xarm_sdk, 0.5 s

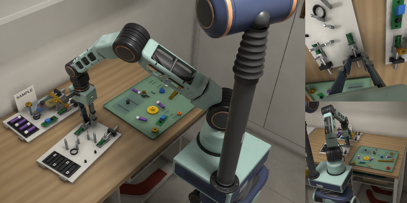R 578 131 37, 1 -7 -100, 99 11 0, 35. Base. Camera -357 794 1068, 50 -58 -64, -75 -66 0
arm.set_servo_cartesian([578.3, 130.7, 37.1, 179.9, 4.0, 96.3])
arm.set_gripper_position(215)
base.move(0.0, 0.0, 0.0)

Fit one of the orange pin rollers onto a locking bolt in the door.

arm.set_servo_cartesian([578.4, 130.6, 48.0, 180.0, 4.1, 96.1])
arm.set_gripper_position(308)
base.move(0.1, 0.0, 0.0)
